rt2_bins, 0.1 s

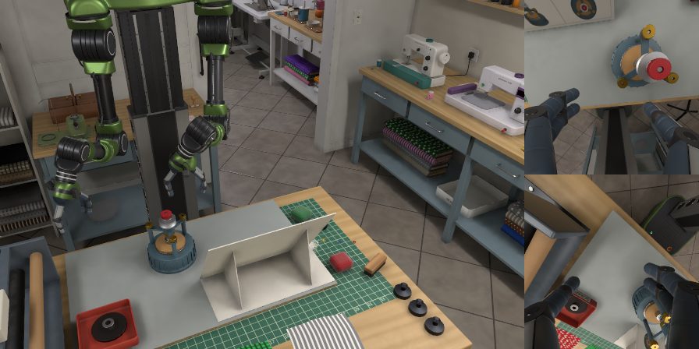R 441 -420 1071, -1 0 -100, -68 73 1, 90, tips 0 -54 146, 12 53 146, -12 53 147. L 480 -54 1101, 0 1 -100, -23 -97 -1, 89, tips 0 54 146, 12 -53 147, -12 -52 146. Base. Camera 1696 -336 1971, -76 35 -55, 42 91 0

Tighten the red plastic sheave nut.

0 128 128 128 128 128 128 73 128 128 128 128 128 128 128 128 128 123 141 130 129 127 142 73 128 128 128 128 128 128 128 128 128 128 128 128
